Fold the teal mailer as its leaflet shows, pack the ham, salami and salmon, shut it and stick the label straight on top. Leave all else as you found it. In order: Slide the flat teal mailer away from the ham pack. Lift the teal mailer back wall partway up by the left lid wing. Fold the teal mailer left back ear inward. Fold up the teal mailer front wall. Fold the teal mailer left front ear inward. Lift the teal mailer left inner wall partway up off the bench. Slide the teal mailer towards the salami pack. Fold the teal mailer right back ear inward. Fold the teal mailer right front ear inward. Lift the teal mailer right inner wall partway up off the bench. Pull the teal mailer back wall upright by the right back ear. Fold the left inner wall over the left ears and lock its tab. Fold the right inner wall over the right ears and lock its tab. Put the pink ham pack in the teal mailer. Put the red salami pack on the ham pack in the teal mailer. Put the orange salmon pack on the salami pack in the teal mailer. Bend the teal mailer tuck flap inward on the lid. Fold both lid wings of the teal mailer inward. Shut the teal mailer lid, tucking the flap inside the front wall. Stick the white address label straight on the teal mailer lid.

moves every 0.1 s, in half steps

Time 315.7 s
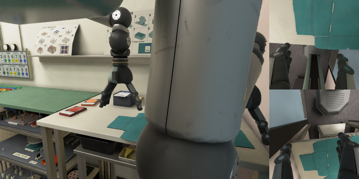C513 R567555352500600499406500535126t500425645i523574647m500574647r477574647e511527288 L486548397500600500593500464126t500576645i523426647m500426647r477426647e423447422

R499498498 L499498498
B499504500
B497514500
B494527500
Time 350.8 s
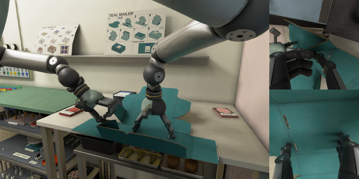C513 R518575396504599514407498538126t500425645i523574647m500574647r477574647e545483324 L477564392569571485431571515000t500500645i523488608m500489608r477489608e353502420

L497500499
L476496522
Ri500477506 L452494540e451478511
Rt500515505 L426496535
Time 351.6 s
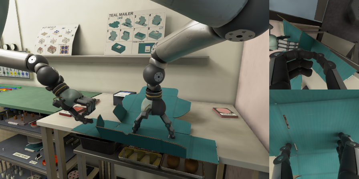C513 R518576396504599514407498538126t500424645i523574646m500574647r477574647e545483324 L452565397566574492426567508000t500500645i523488608m500489608r477489608e330498418

L422516486499466517500e457494486
L427528488499466517500
L439542492499466517500
L462562499500466519500
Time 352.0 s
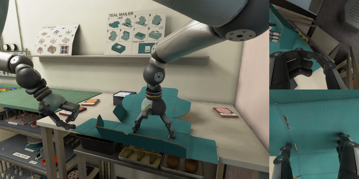C513 R518575396504599514407498537126t500424645i523574647m500574647r477574647e545483324 L436571395557582507419557487000t500500645i523488608m500489608r477489608e322499415

L486572511500468519500
Ri500477506 L508554537500480512500
Rt500515506 L521530558e524500509
L517512544e513492511
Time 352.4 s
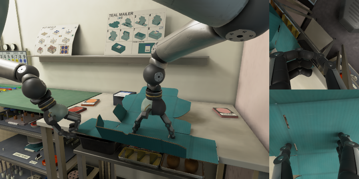C513 R518575396504599514407498537126t500425645i523574647m500574647r477574647e544483324 L435582401547587515417550474000t500500645i523488608m500489608r477489608e328504414

hold
Ri500477506 L500500500
Rt500514505
L500494500
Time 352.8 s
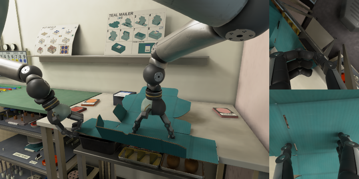C513 R518575396504599514407498537126t500425646i523574647m500574647r477574647e545483324 L437583405547587515417550474000t500500645i523488608m500489608r477489608e329503415

L501472502
Rt500514504 L502448503
L510432508
L520424509
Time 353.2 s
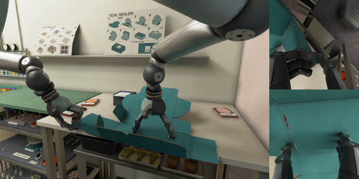C513 R518575396504599514407498537126t500425645i523574647m500574647r477574647e544483324 L437573405548587515417550474000t500500645i523488608m500489608r477489608e330500417

L532420499e550464533
L542416489e570460535
L553422480t500499499e587462532
Rt500514504 L563430474e599466525
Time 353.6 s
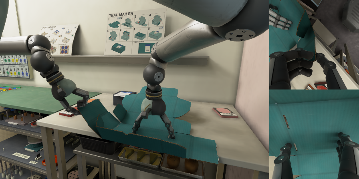C513 R518575396503599514407498537126t500425645i523574647m500574647r477574647e545483324 L446556404548587515417550474000t500501646i523488608m500489608r477489608e343492424

L573444470e607454522
L576454468e610432520
Rt500513505 L574470467e604434510
L570482469t500498499e590460498
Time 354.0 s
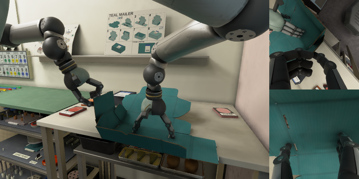C513 R518575396503599514407498537126t500424645i523574647m500574647r477574647e545483324 L461546397547587515417550474000t500501645i523488608m500489608r477489608e366480428

L557492475e567486490
L538498482t500498499
L493500488
Ri500478506 L450500490t500498499e463486513
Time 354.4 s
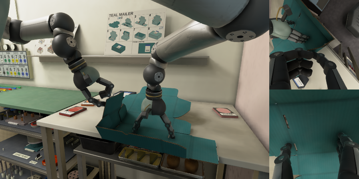C513 R518575396503599514407498537126t500425645i523574647m500574647r477574647e544483324 L469545393547587515417549474000t500500645i523488608m500489608r477489608e375478426

L426506489e448474517
R497520490 L430506484e453480514
R498498489 L471482494499512510500e491462508
R493476492 L508454514499526522500t500500501e524420504
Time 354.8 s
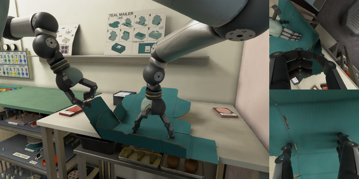C513 R517575396503599513407498537126t500429647i523568649m500574647r477574647e545482323 L456545391546588513415548477000t500499644i523488608m500489608r477489608e368471429

R460478508493500500500e490490546 L494454536498530527500e499418505
R423490523486502504500t500494498i500506498e473484591 L456468552498530527500t500501500e463428508
R400496535483502503500t500490496i500517495e460476613 L432478562497532525500e450432507
R405500532483502503500t500490496i500518495e456472606 L428484562498532524500e458450504
